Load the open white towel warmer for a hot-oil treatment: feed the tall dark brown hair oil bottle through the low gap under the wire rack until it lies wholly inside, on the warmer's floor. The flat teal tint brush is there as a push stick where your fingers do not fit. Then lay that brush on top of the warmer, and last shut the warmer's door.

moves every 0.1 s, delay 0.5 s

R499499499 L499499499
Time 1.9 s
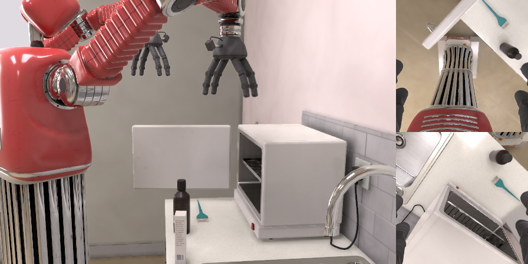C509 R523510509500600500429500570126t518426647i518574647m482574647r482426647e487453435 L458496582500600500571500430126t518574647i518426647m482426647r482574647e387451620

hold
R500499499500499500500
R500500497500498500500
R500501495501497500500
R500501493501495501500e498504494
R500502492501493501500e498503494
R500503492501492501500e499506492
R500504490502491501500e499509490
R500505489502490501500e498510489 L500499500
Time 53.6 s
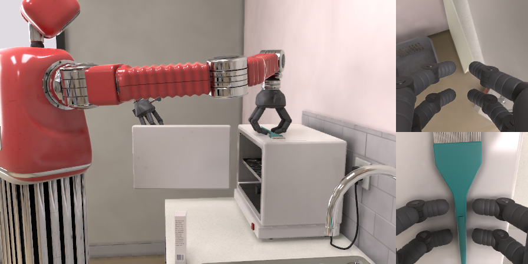C509 R559547546500600500400500491025t518479631i518520630m482520630r482480631e518499475 L460558622548587487474500403013t518515647i518485646m482485646r482515647e353502652

hold
hold
R499498499
R499497499
R499496500
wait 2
R499494499 L500499495
R499486499 L500499486
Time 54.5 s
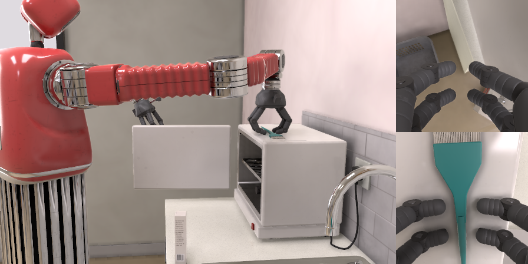C509 R559547545500600500400500491030t518477630i518522630m482523631r482477631e518498475 L460558622548587487474500403013t518515647i518485646m482485646r482515647e353502652

R499477498 L499499475500500499500
R497470495e499486500 L499499467
R492465489e498484492 L498499459500500498500
R486466480 L498499453499500496500
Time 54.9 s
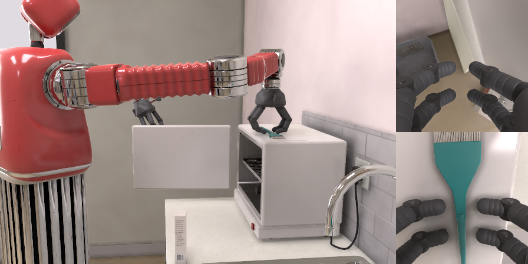C509 R559546546500600500400500491030t518477630i518522630m482523631r482477631e518498475 L460558622548587487474500403013t518515647i518485646m482485646r482515647e353502652

R480469472 L500499450499500495500
R475472465 L503498449499500495500
R473475462 L506498450499500496500
R473476461 L509499452499500496500
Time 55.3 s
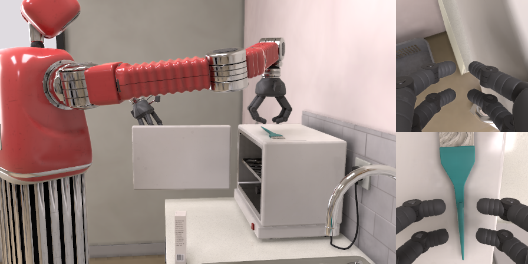C509 R558534544500600500400500491030t518477630i518522630m482523631r482477631e518493474 L460558609550586487474500403013t518514647i518485646m482485646r482515647e357502652

R474477463 L513499453499500495500e537507488
R475477465 L516499453498500495500e541508483
R479482471 L520499454498500495500e542510480
R485487479e492495483 L524500456499500495500e541511479
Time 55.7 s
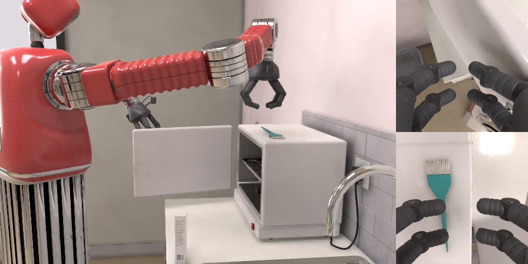C509 R548522530501600501400501491030t518477630i518523630m482523631r482477631e515491460 L461558587555582486474500403013t518514647i518485646m482485646r482515647e367504650

R492492489e494493490 L526499459499500495500e541510474
L529499461499500495500e538509474
R498498499 L532499462498500495500
L534500465499500495500
